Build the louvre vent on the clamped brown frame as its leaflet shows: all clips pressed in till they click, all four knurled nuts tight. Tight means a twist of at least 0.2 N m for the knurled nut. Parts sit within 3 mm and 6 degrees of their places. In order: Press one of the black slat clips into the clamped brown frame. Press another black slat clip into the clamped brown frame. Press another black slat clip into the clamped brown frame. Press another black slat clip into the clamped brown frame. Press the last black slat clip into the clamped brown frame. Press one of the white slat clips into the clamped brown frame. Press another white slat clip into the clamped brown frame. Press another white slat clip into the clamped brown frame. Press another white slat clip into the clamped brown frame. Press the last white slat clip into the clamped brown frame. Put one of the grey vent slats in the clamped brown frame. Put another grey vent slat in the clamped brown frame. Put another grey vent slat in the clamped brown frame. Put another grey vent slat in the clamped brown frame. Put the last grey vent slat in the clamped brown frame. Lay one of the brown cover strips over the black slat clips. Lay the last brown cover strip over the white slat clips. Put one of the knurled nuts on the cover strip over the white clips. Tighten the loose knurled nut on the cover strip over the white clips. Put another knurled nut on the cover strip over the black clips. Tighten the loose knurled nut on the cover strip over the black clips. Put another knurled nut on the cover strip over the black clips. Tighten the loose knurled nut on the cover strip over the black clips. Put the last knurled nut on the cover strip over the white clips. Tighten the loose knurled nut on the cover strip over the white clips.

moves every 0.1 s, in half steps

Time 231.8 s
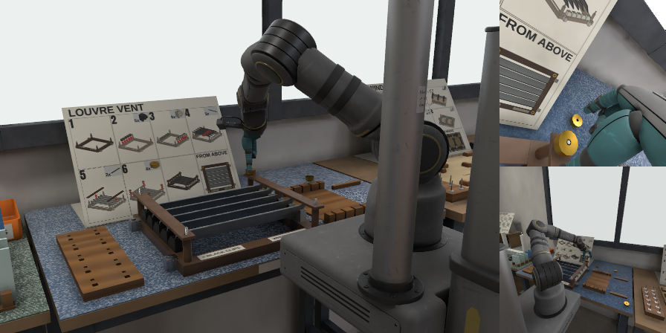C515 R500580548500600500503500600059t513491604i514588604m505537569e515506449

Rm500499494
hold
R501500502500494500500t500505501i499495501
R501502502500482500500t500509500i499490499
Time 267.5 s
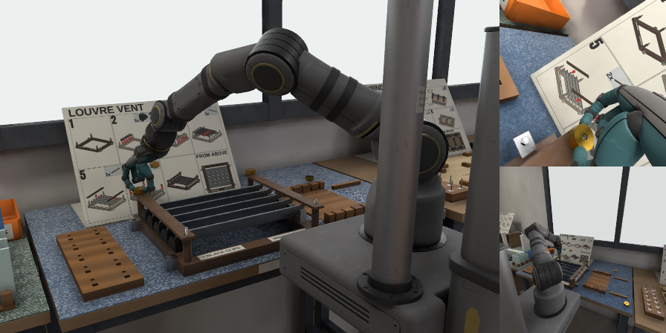C515 R435586508500600500423500564012t507522591i516555592m505538553e512511446

hold
hold
R506500506
hold
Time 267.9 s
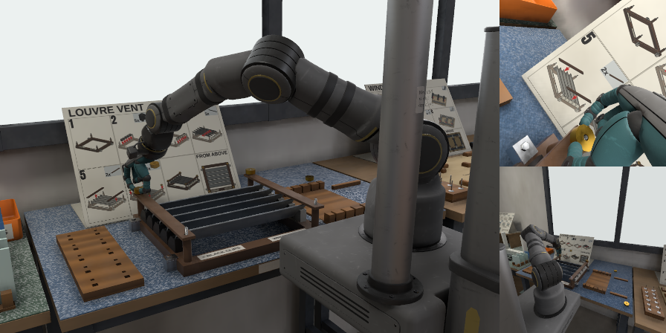C515 R435586508499600500430499572012t514522591i516555592m505538553e511513443

hold
Rt504510496i501489495
Rt499500500i500499500
Rt500499500i500501500
Rt499498500i499502500
Rt500497500i500503500
Rt499497500i500503499
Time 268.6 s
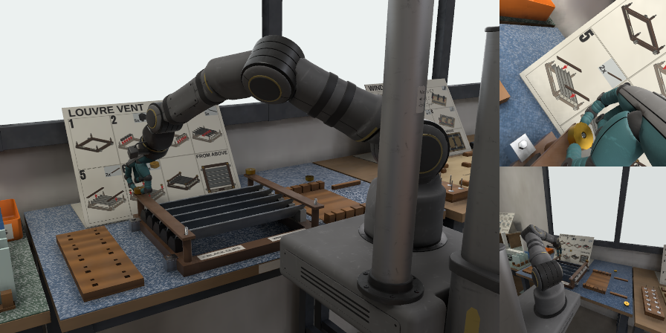C515 R435586509499600500431500572016t514520591i516558592m505538553e511513443

Rt499492500i499508499m500499503
Rt500495499i498507499m500500505
Ri498504500m500500505
Rm500500505
